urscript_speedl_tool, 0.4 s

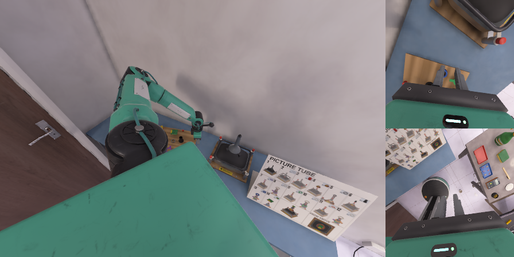R 493 305 -124, 1 100 0, 65 0 -76, 18. L 38 727 561, 7 100 -1, -8 0 -100, 26. Base. Head 59 47. Camera 844, 0 73 68, 100 0 0

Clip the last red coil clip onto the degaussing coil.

speedl(in_tool([0.000, 0.000, 0.000, 0.00, 0.00, 0.00]), a=5) # right
rq_move(213) # right
speedl(in_tool([-0.150, -0.178, 0.037, -0.01, 0.10, 0.17]), a=5) # left
rq_move(196) # left
set_base([0.000, 0.000, 0.000])
set_head([0.00, 0.00])
